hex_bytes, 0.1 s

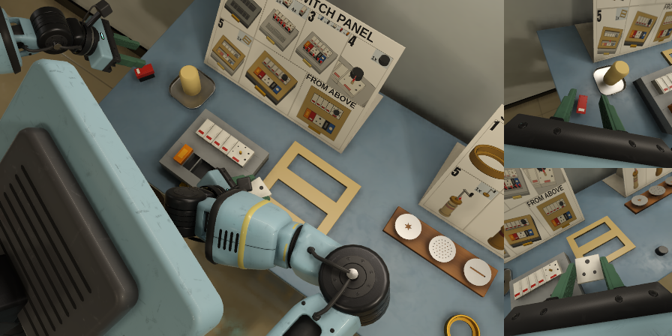R 1 946 291, 59 71 40, 56 0 -83, 44. L -277 973 633, 63 75 22, 34 -1 -94, 43. Base. Camera 1082, -1 94 34, 100 1 0

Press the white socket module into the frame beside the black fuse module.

7AD6E17B584D7FE7B0AFB7F67FC80E81C8167FC9C8800800800
